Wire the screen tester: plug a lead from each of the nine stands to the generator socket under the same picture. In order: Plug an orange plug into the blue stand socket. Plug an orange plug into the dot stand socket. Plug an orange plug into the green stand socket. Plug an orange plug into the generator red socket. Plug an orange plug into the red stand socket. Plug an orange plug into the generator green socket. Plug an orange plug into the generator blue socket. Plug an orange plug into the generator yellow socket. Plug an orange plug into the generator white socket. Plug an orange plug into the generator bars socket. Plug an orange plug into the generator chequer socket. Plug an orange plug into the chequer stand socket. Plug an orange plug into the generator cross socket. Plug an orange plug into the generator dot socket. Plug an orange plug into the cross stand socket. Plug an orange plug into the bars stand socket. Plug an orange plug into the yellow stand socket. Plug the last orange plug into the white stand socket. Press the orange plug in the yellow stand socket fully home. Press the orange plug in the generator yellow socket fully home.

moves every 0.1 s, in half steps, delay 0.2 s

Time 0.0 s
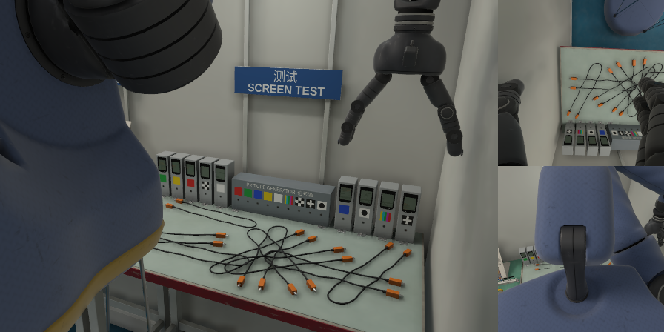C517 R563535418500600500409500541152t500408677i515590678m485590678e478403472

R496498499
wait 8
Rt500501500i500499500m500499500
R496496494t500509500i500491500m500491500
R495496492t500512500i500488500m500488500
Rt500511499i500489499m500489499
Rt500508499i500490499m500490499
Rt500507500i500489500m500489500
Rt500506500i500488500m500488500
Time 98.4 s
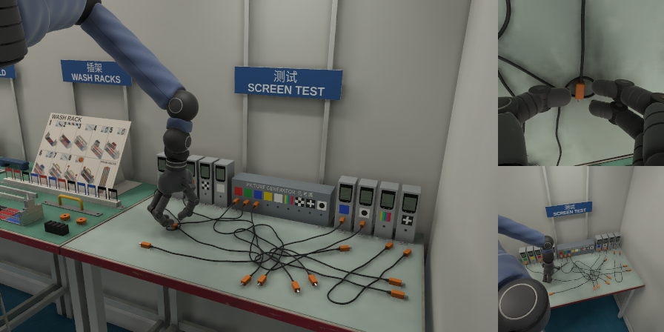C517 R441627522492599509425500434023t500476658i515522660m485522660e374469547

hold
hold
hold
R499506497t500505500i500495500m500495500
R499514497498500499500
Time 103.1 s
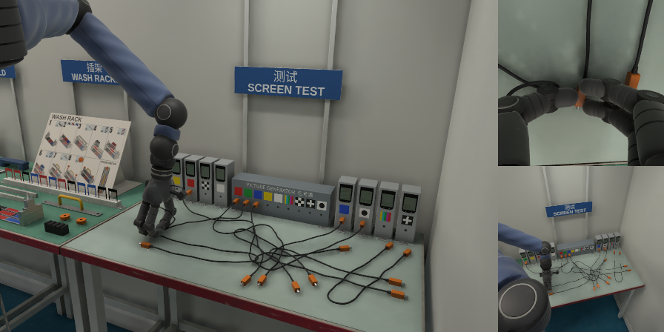C517 R429630509486599499458493409006t500484658i515511659m485514660e366476547

Rt500498500i500503500m500502500
hold
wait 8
R499502497499504502500t500506500i500495500m500495500
R497506497499508502500
R498508495500508500500i500495500m500495500
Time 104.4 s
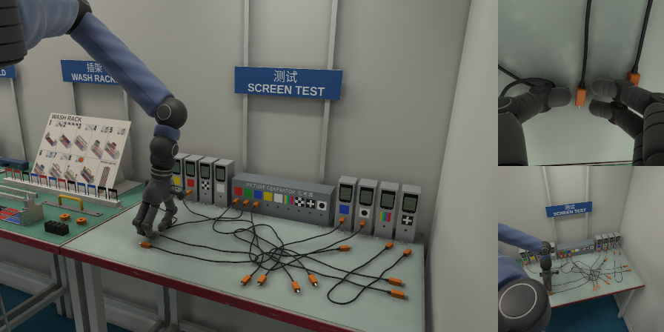C517 R429630509486599499458493409022t500477658i515522660m485521660e367476547

R499506497500506500500t500503500i500495500m500495500
R499504497500504500500t500503500i500495500m500495500
R499502497i500495500m500500499
Rt500498500i500495500m500501500
Ri500495500
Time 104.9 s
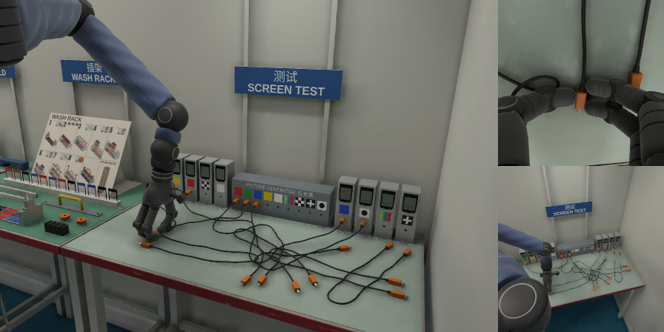C517 R429632509486599499453493412009t500483659i515514660m485515661e368477547

Rt500503498i500498499m500496499
Rt500511495i500493496m500490496
Rt500518490i500488493m500485492
Rt500519489i500486492m500485491
Rm500485492
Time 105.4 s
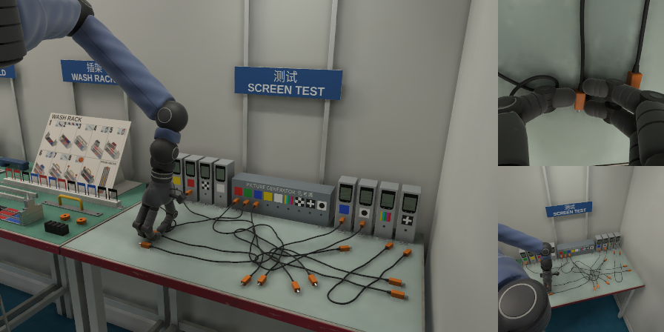C517 R429633509486599499453493412006t500484658i515511659m485514660e368477547

hold
Rm500484492
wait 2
R499486497
R501468496500502500500
R511446498499508502500
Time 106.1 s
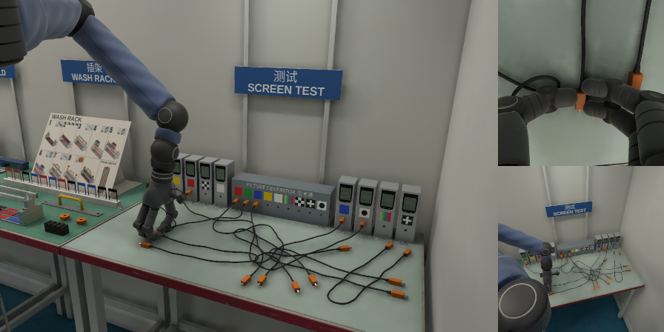C517 R429632509486599500453493412005t500485658i515510659m485514660e368477547

R524428498499516502500
R547420500499534504500
R570422502497550508500e598426495
R590434505497556509500e624434492
R602448507497558508500e626450488
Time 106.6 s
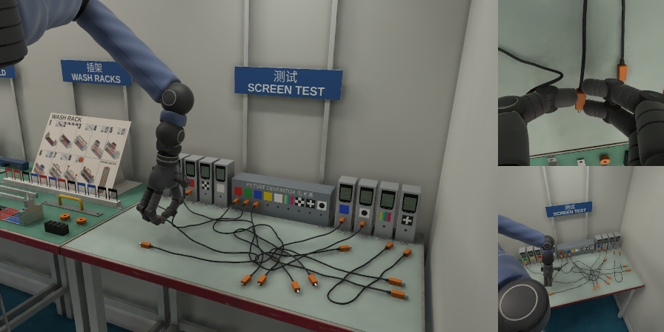C517 R437616509484599502437491423005t500485658i515510659m485514660e381460546

R607462511497558508500e622470487
R607474515498556506500e619480481
R608486518498556506500
R607496522498558506500
R609508527498558506500
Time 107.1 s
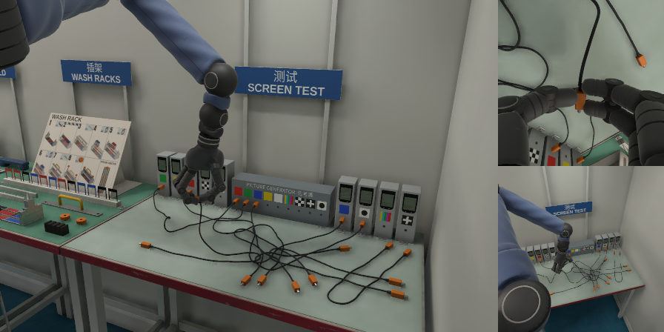C517 R465605513479597509407483466005t500485658i515510659m485514660e413450541

R605518532498556506500
R598528540498558506500
R590534545499554504500e588524474
R574540548499540502500e574528478
R559542549502524501500e556540486
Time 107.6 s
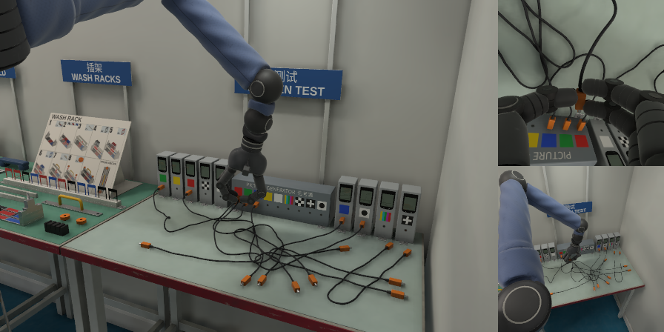C517 R494610523479596517405476520005t500485658i515510659m485514660e440453534

R541540545503512499500e538546495
R529534538
R517526530
R507518522
R502508511
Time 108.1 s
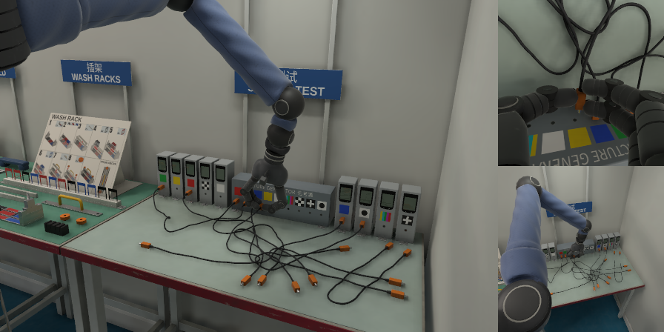C517 R508622535481596520410475535005t500485658i515510659m485514660e449461532

hold
hold
hold
hold
hold
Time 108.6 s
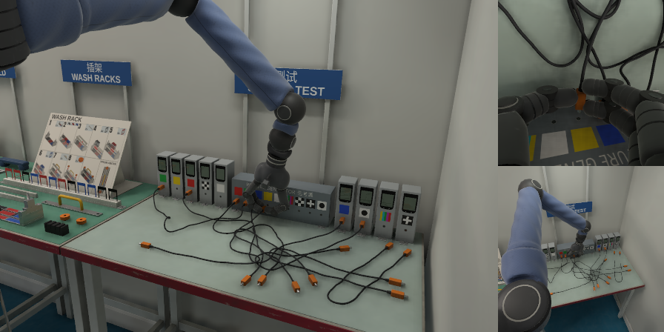C517 R509624538482596521410475535005t500485658i515510659m485514660e449463532

R497498497
hold
R496496499
hold
hold
R499496497
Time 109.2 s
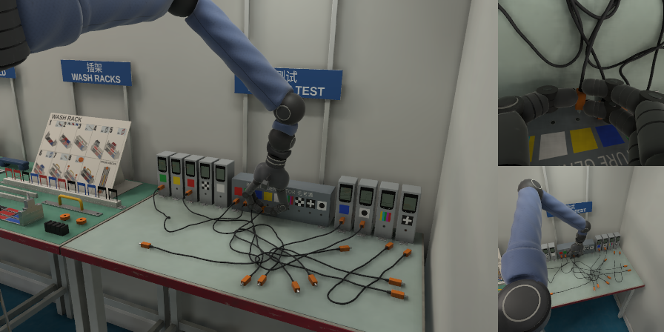C517 R509624538482596521410475535005t500485658i515510659m485514660e449463532

R500496500
R502498507497498501500
R504498512
R506496513497498501500
R505496510
R503496510
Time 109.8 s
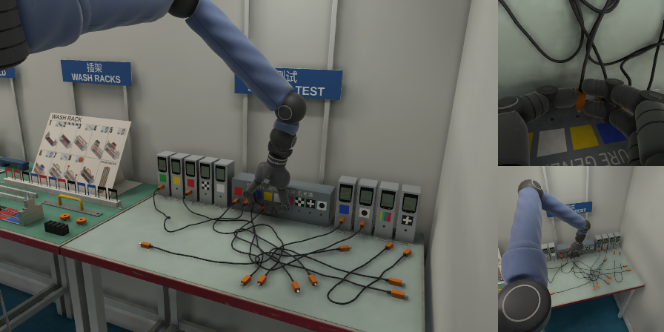C517 R510624540480596519409475534005t500485658i515510659m485514660e449463533

R503496510
R503496510
R502496511
R503496514
R505496515
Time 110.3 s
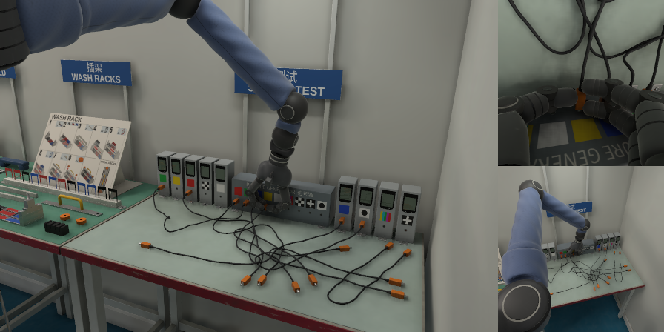C517 R511624542480596518409475534005t500485658i515510659m485514660e450464532

R505496515
hold
hold
hold
R503496514
hold
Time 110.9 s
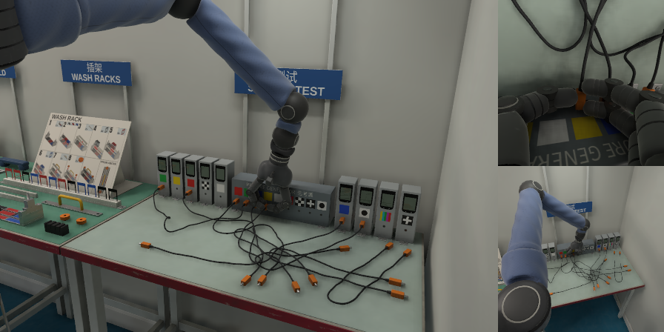C517 R511624543480596519409475533005t500485658i515510659m485514660e450464532

hold
R505496517
hold
R504496518
R505496517
R501496509
R498496499
R497496497
R495496496
R495496496
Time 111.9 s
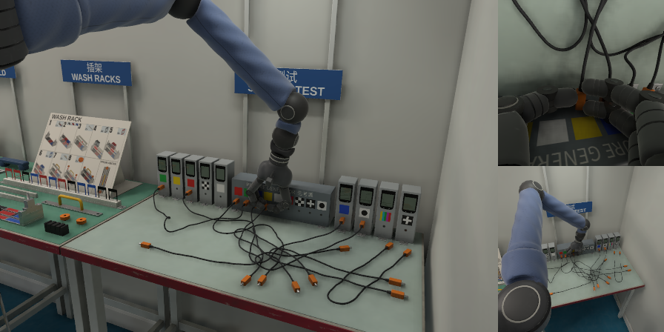C517 R511624543481596519409475533005t500485658i515510659m485513660e450464532

hold
Rt500519488i500486492
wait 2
Rt500513492i500492495m500490494
Rt500501498i500503499m500500498
Rt500493501i500511501m500507500
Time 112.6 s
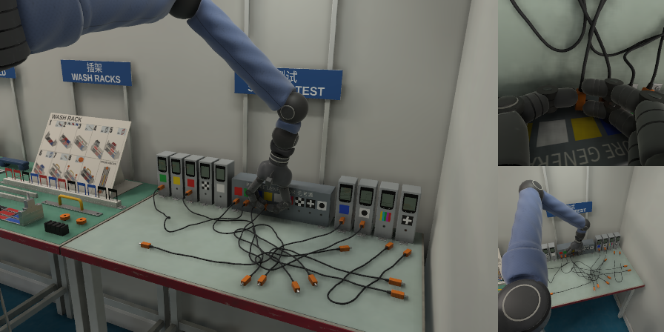C517 R511624543480596519409475533004t500485658i515510659m485513660e450464532

Rt500492501i500512501m500508500
Rt500492501m500508501
Rt500497500i500504501
hold
R497494497m500502501
